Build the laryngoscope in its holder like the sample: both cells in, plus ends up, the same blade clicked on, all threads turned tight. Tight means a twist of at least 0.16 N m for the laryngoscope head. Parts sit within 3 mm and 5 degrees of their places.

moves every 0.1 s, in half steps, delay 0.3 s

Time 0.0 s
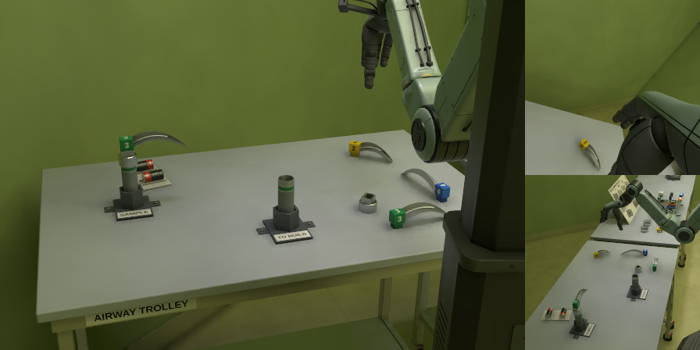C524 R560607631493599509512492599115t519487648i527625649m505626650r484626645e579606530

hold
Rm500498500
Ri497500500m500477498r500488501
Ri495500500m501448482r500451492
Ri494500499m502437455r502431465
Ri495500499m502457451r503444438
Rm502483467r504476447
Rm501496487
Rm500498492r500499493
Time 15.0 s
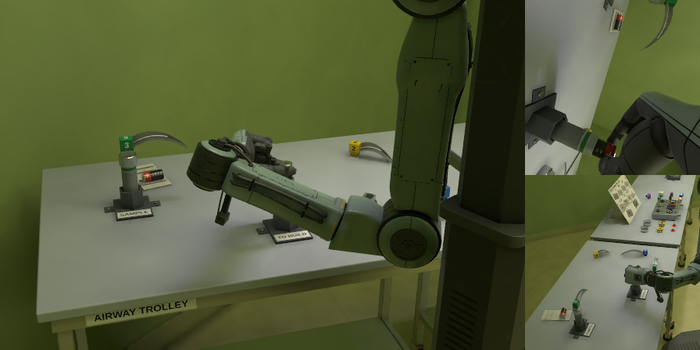C524 R510638566582534546451499587009t520536648i521574650m508554576r486552567e560635496

R500502500t500499500i500501500
hold
Rt500499500
Ri500500499
Rt500497500i500502500
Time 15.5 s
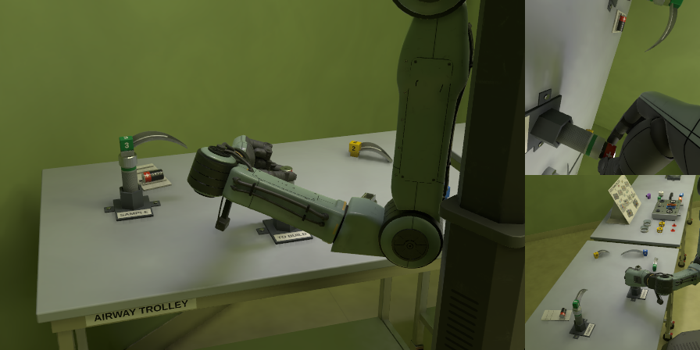C524 R510641566582534546451499587012t520534649i521576650m508554576r486552567e560635496

Rt500494500i499507500m500499503r500499503
Rt500493500i499509500m500499507r500499506
Rm500501508r500499506
Rt500498500m500500507r500499506
Rm500499506r501499505
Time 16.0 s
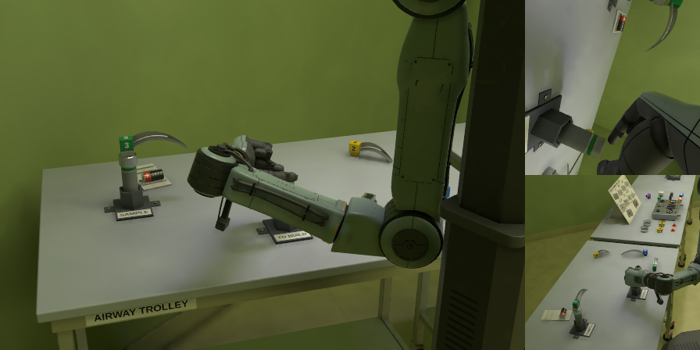C524 R510641566582534546451499587018t520530649i520581650m508553578r486551569e560635496

Rm500499505r501498505
R498494501
R491478504
R479462512499502503500
R458452524496502506500
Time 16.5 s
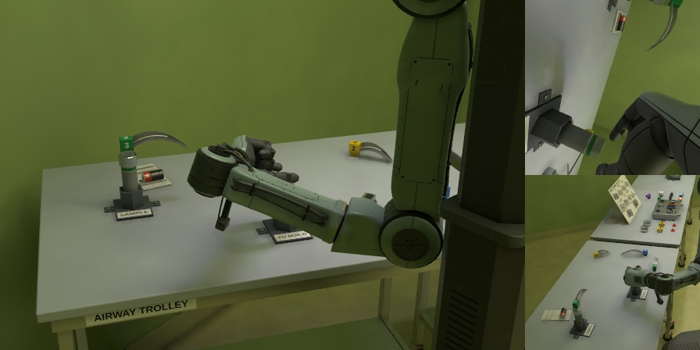C524 R509640566582534546451499587024t519526649i520586650m508552588r487549579e560635496

R436446537492500511500t500502500i500499500
R418446548487500515500t500504500i500497500
R410448554486502518500t500501500i500501500
R408450557485502520500t500501500i500499500
R406456558486502522500t500499500
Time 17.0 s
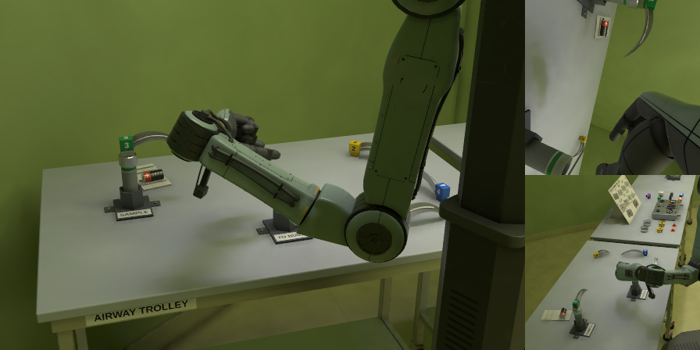C524 R498629573580541544452500588023t520527649i520586650m508552589r487548580e547635499

R405464561486500522500
R403468561486500522500
R403476561486500522500
R401484562484500523500
R402494564484500523500
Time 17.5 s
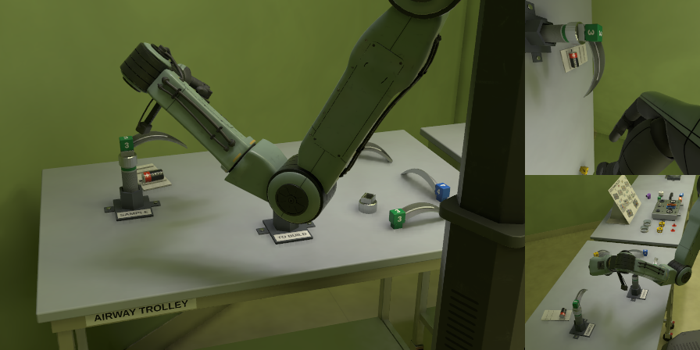C524 R472618589571561534454504589021t520528649i520584650m508552589r487548580e517625514

R404504563486500522500
R407520562486500522500
R413534559487502524500
R425554556487502524500
R435574551486500522500
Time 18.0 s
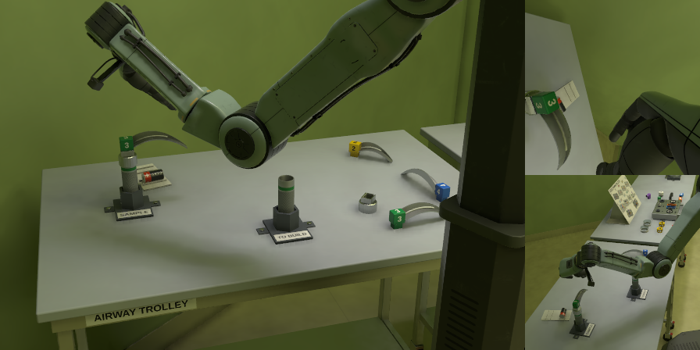C524 R445616607559577523455508589021t520528649i520584650m508552589r487548580e496606530

R453594540485500525500
R471606532485500525500
R490604520487500524500
R501590511489502523500
R506572504491502518500
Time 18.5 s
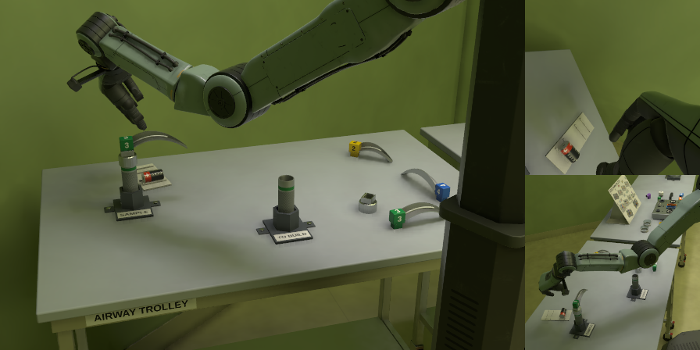C524 R427635621543590510455511589021t520528649i520584650m508552589r487548580e489592542

R507552501493500512500
R504530500
R502512499499500503500
hold
hold
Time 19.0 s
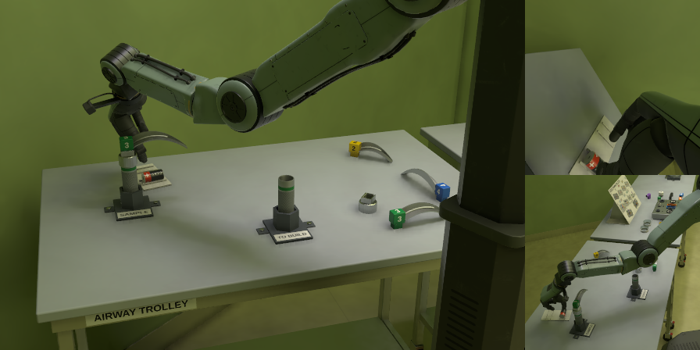C524 R426654623529596501454513588021t520528649i520584650m508552589r487548580e495596545

R506516499
R509532500
R513542500
R512542501
R512536501
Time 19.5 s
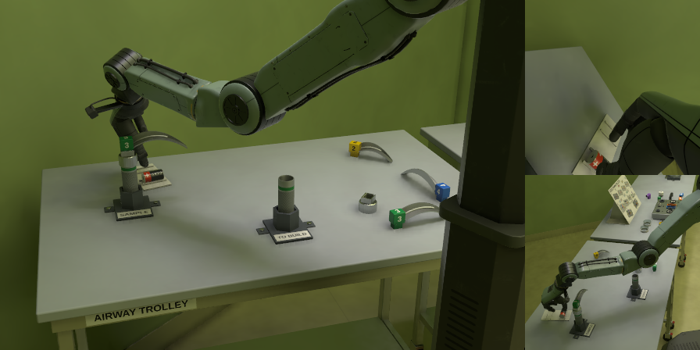C524 R427658623529596501454513588021t520528649i520584650m508552589r487548580e496598545

R509526500t500502500
R504514500t500505500i500496500
hold
Rt500505500i500496500
Rt500504500i501496500
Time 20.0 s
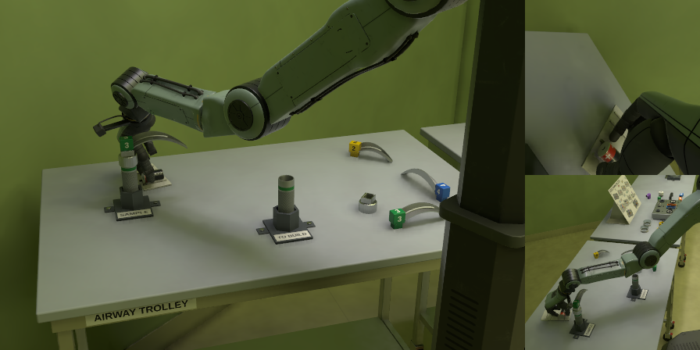C524 R430666623529596501454512588020t520529649i520584650m508552589r487548580e498599544

Rt500504500i501496500
R500500500t499504500i500496500
Rt499500500i499500500
Rt501507498i501493498m499500499r500500499
R500498500t502515495i502485495m500500496r500500496
